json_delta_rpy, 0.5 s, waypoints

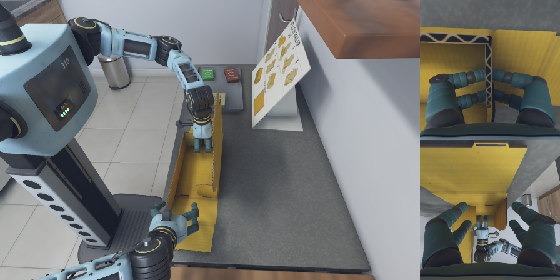R 424 -194 906, -2 77 -64, -100 -3 0, 72, tips 19 -44 131, 19 44 131, -19 44 131, -19 -43 132. L 460 91 856, 1 -1 -100, -3 100 -1, 0, tips 18 6 107, 19 -7 107, -19 -4 105, -19 8 105. Base. Camera 564 -476 1494, -10 69 -72, 99 11 -4

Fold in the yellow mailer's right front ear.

{"right": {"position": {"x": 39.5, "y": 30.4, "z": -1.7}, "rotation": {"roll": 0.0, "pitch": 0.1, "yaw": 0.1}, "grip": 0.65, "index": {"index_x": 0.0, "index_y": 0.3, "index_z": 0.0}, "middle": {"middle_x": 0.0, "middle_y": 0.3, "middle_z": 0.0}, "ring": {"ring_x": 0.0, "ring_y": -0.4, "ring_z": 0.0}}, "left": {"position": {"x": -0.5, "y": -0.3, "z": -7.3}, "rotation": {"roll": 0.1, "pitch": 0.3, "yaw": 0.0}, "thumb": {"thumb_x": 0.0, "thumb_y": -8.5, "thumb_z": -5.6}, "index": {"index_x": 0.0, "index_y": 12.7, "index_z": -9.6}, "middle": {"middle_x": 0.0, "middle_y": 9.9, "middle_z": -7.0}, "ring": {"ring_x": 0.0, "ring_y": -12.7, "ring_z": -7.8}}, "base": {"forward": -0.1, "left": 0.0, "turn_left": 0.0}}
